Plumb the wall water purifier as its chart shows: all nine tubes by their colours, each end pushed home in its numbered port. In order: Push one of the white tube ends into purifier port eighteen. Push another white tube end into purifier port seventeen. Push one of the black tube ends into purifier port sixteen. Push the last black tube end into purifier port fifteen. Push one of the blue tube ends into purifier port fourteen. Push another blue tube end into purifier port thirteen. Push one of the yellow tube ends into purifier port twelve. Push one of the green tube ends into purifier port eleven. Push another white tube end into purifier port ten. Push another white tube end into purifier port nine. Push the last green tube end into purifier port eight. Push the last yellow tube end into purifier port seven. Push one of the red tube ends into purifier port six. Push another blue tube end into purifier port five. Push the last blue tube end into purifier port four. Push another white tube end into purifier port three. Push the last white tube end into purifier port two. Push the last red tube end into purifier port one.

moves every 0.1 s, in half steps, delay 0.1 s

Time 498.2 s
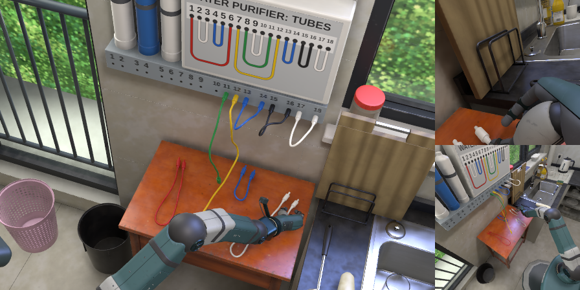C552 R580903500515559580598504479012t515528625i515566625m507543574e493812425

hold
hold
R506502509t500499500
R511506521t500498500i500502500
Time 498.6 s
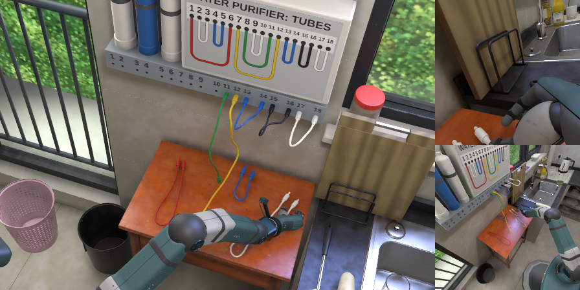C552 R581903500515559580598504479012t515528625i515566625m507543574e493812425

R517512533500498500500
R520516540498496499500t500498500
R517524538498496499500
R513528530
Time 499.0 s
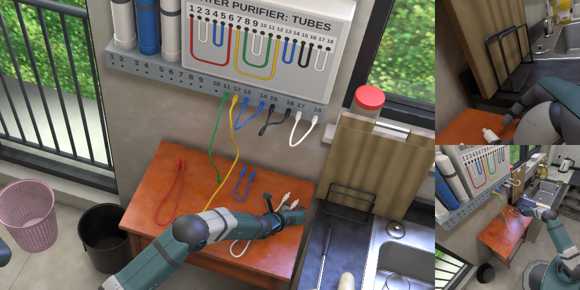C552 R584906507513559580598504481015t515526625i515568625m506543575e495817428

R508526519500498500500
R503520512
R501516508
R501512506
